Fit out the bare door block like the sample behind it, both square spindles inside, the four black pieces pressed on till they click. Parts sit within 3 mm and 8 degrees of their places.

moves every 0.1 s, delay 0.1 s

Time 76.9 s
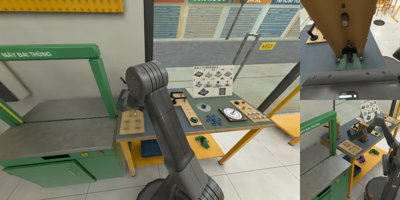C537 R509624386581558509511501401017e498532320 E547538

hold
hold
R502500500
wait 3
R504498500
R507497500501500500500
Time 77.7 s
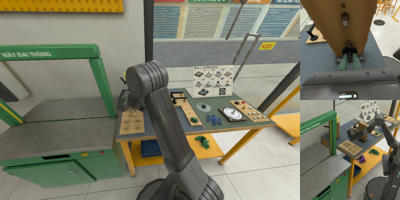C537 R510624386581558509511501401017e498532320 E547538

R509498500
R508499500
R506500501
R504500500
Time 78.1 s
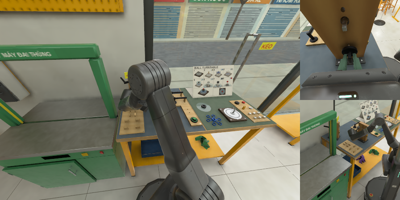C537 R513624386581558510511502401017e500531320 E547538

R504501500
R504501500
R505501500
R507500500
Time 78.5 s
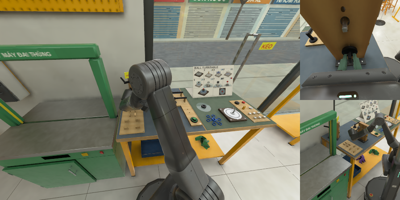C537 R514624386581557510511502401017e500531320 E547538

R511500500
R514501501
R513501501
hold
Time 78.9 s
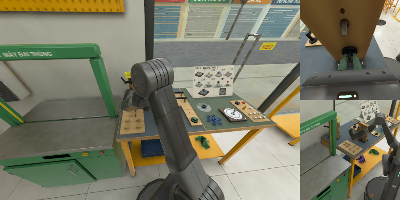C537 R517624387581558510511502401018e503530320 E547538

hold
hold
R505500500
R501499499500500500521
R500499499
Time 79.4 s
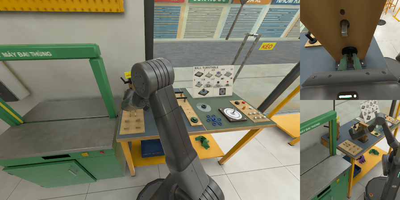C537 R516624387580558510511502401017e502530320 E547538

hold
hold
hold
hold
